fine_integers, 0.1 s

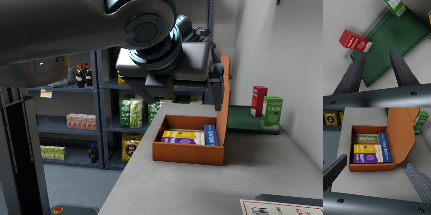R 609 -320 1049, 15 80 -58, 98 -18 0, 128. L 739 130 1011, 66 8 -74, -44 -77 -47, 53. Base. Camera 636 -774 1166, -14 95 -28, 99 15 0
60874,-32029,104853,-18259,-15137,-9337,12800,73868,13018,101135,-25247,8710,-9224,5270,0,0,0

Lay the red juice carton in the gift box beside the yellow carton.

60878,-32004,104878,-18258,-15145,-9331,12800,79641,16405,101389,-27416,2799,-10858,5270,-1,11,-1
